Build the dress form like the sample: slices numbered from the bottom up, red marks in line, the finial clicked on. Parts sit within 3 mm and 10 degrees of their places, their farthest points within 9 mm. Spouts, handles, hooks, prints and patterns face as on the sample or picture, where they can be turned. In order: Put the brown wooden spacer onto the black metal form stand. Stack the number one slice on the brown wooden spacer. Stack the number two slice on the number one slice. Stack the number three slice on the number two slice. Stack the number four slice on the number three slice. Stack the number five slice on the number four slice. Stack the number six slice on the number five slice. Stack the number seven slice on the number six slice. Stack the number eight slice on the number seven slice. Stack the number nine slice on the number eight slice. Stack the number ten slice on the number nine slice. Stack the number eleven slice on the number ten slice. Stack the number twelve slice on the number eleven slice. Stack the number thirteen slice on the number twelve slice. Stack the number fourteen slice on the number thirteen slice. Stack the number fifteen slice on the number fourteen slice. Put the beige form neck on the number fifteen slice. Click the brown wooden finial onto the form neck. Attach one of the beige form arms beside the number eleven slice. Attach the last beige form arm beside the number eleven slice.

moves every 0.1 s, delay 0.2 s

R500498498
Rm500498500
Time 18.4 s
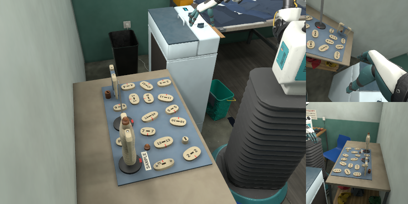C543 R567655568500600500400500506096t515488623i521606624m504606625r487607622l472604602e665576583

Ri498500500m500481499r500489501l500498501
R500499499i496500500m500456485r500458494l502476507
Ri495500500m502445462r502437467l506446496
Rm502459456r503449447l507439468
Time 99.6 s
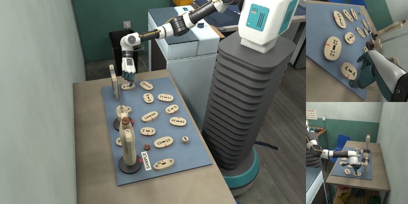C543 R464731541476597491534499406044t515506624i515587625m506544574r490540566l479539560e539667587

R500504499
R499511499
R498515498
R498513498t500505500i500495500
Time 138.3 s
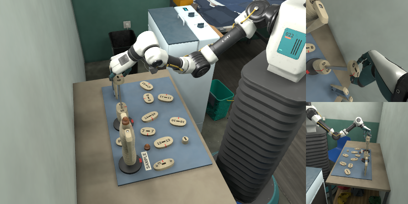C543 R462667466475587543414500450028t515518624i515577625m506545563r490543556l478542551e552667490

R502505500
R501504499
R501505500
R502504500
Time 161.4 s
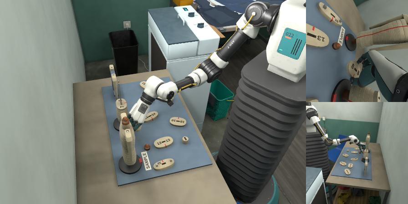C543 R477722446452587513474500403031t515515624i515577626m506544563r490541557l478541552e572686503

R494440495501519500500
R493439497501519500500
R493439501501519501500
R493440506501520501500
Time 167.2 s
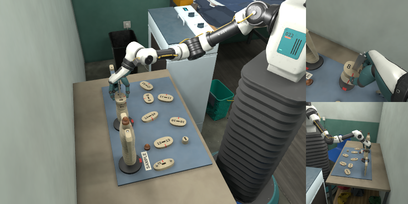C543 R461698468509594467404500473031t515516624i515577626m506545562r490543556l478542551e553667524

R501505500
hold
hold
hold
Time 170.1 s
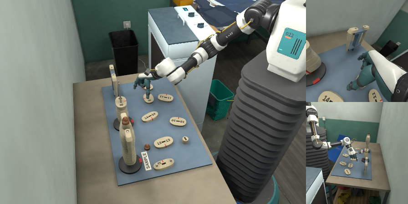C543 R485720503475595479435500576063t515494624i515599625m506544574r490541566l478539560e578678544

R519512517500520501500
R517512515499518500500
R515514513499516500500
R509514509500511500500
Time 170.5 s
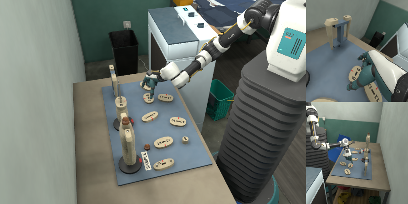C543 R492725510469594486458500591063t515494624i515599625m506544574r490541566l478539560e583681543

R504513504501506500500
R501508500
R500502499500501500500
R500499499
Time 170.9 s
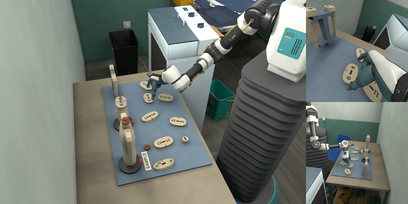C543 R496731515467594491474500596063t515494624i515599625m506544574r490541566l478539560e585683540

hold
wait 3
R499499498
hold
hold
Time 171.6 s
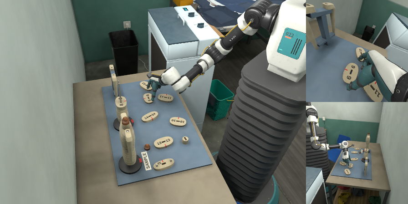C543 R496732515467594491475500597063t515494624i515599625m506544574r490541566l478539560e585684540

hold
R499505499
R498511498
R497514498
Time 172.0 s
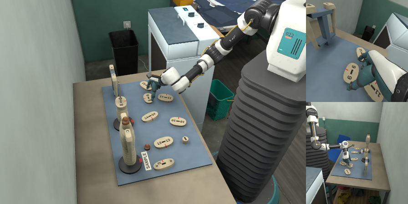C543 R496732515467594491475500597063t515494624i515599625m506544574r490541566l478539560e585684539

R496513498501500501500t500505500i500495500
R497511499
R498510498t500501500i500499500
R499505499500500500500t500505501i500495501m500500499l501500499
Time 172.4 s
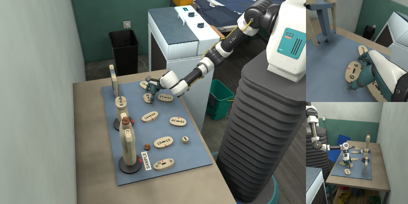C543 R494738514467594491475500597059t516496625i515596626m506544574r490541566l478539560e586686536

Rt499501500i499500500m500500501l501500500
hold
Rt500501500i500498500m500499500
Rt500508501i500491501m500500497r500500498l500500498
Rt501514501i501485501r500500497
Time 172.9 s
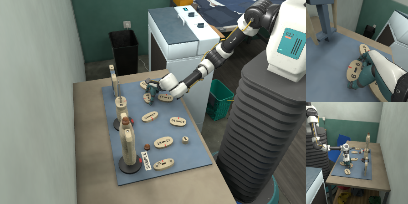C543 R494740514467594492475500597056t515499625i515595626m506544575r490541566l479539559e586687534

R500499499m500500497l500500497
R500500498t501514501m500500497r500500497
Rt500514501m500500497r500500497l501500498
R500495498m500500497l501501498
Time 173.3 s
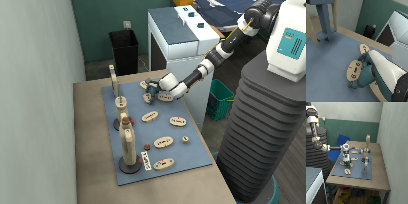C543 R494740514467594492475500597052t515501625i515592626m506544571r490540563l479540557e586687534

R500486499500499500500m500500497r500500497l501501498
R499479497500495500500i500487501m500500497l500500498
R498477493500489499500
R496479490501484499500m500500497r500501498l500500498
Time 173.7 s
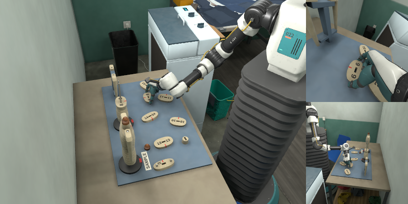C543 R494737514467594491474500597052t515501625i515592626m506544567r490541560l479540554e586686534

R495481488501481499500
R495484487500480499500
R495486487500480499500t500512501m500501499r499501499l500501499
R495487486500480500500
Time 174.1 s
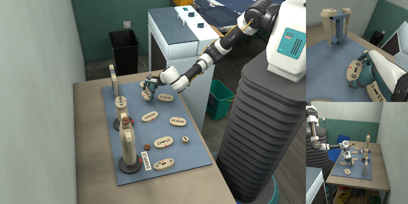C543 R492730510471594485453500588052t515501625i515592626m506544564r490541557l479540552e584683540

R495487486501479500500
R495488486501479500500t500513500r500501499l500501499
R495489486501480499500
R495488485500480499500
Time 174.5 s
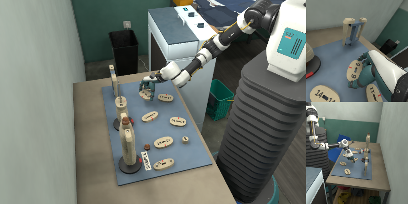C543 R490725504477595478431499572053t515501625i515592626m506545563r490542557l478541551e583679546

R495488485500480500500
R496488485500479500500
R496488484500479500500
R496488484501480500500
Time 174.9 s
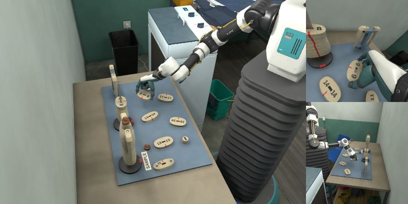C543 R488721499484595473414500551052t515501625i515592626m506545563r490543556l478542551e580673552

R497488484500480500500
R497487484500480500500
R497486485500479500500
R497486484500480500500
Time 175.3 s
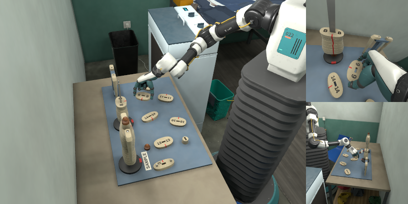C543 R487717493492595471403500524052t515501625i515592626m506545563r490543556l478542551e575667556

R497486485500480500500
R497486485500480500500
R497485485500480500500
R498485485500480500500
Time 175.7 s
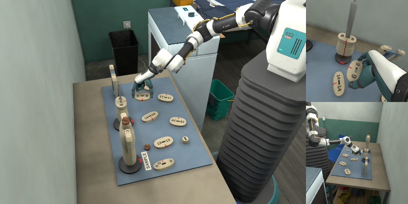C543 R486712487501595470400500497052t515501625i515592626m506545563r490543556l478542551e570660558

R499485486500480500500
R499484488500480500500
R499484489500481500500
R499484490501482500500
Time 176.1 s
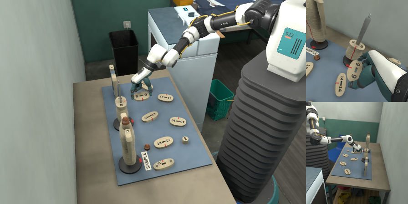C543 R485707481509595471405500469052t515501625i515592626m506545563r490543556l478542551e565654558

R500485491501482500500
R500483492500481500500
R500481493500481500500
R501479494500481500500
